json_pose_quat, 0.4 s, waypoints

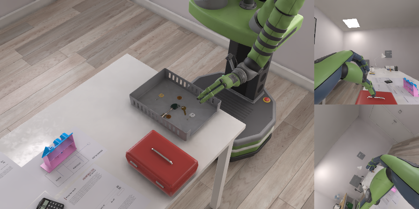R 653 -122 582, 75 66 -7, 66 -75 1, 118, tips 15 -28 141, 23 110 144, 6 110 144. L 700 262 281, 74 -39 -55, -67 -34 -66, 55, tips 15 -5 146, 23 -76 144, 6 -76 144. Camera 1570 832 1345, -50 -46 -73, -67 74 -1
{"right": {"position": [0.653, -0.122, 0.582], "rotation": [0.237, -0.681, -0.263, -0.640], "gripper": 0.118, "thumb": [0.015, -0.028, 0.141], "index": [0.023, 0.110, 0.144], "middle": [0.006, 0.110, 0.144]}, "left": {"position": [0.700, 0.262, 0.281], "rotation": [0.099, -0.674, 0.567, -0.462], "gripper": 0.055, "thumb": [0.015, -0.005, 0.146], "index": [0.023, -0.076, 0.144], "middle": [0.006, -0.076, 0.144]}}

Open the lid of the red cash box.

{"right": {"position": [0.653, -0.121, 0.582], "rotation": [0.237, -0.681, -0.264, -0.641]}, "left": {"position": [0.765, 0.258, 0.178], "rotation": [0.226, -0.643, 0.629, -0.374], "middle": [0.006, -0.077, 0.144]}}
